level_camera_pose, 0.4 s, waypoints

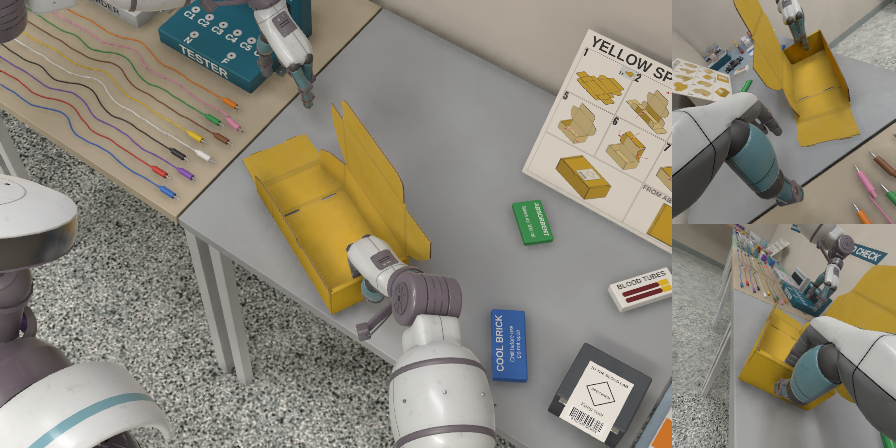R 47 1425 795, -8 98 19, -41 -21 89, 0, tips 21 45 153, 24 69 155, 9 56 79. L -95 1382 1208, -2 100 0, -72 -1 69, 61, tips 21 -2 153, 21 -113 155, 9 -54 93. Base. Camera 1483, 0 84 54, 100 0 0
R512856449492598519459479589000t500500500i500500500m500500500 L476845552498600500428499569061t500500500i500500500m500500500 B500500500

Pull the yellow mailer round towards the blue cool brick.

R512856449492598519459479589001t501513496i502487495 L476846552498600500428499569061t500499499 B502436541
